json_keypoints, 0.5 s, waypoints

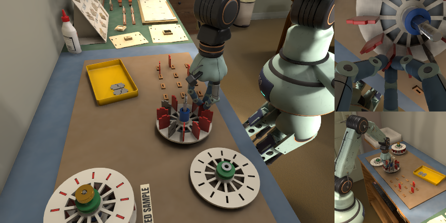R 358 304 88, 0 4 -100, 46 -89 -4, 3, tips 0 -12 147, 7 5 146, -6 5 146. Base. Camera 444 801 487, 3 -75 -66, -100 -4 0
{"arm": {"points": [358.0, 298.8, 207.7, 353.0, 313.8, 88.2, 363.6, 293.6, 87.4], "thumb": [0.0, -12.0, 146.9], "index": [7.0, 4.9, 146.4], "middle": [-6.1, 4.8, 146.3]}, "base": [0.0, 0.0, 0.000]}

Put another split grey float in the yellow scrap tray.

{"arm": {"points": [358.1, 298.8, 207.7, 350.5, 318.7, 88.4, 366.3, 288.7, 87.2], "thumb": [0.0, -15.9, 146.3], "index": [12.7, 8.0, 146.1], "middle": [-12.7, 7.7, 146.1]}}
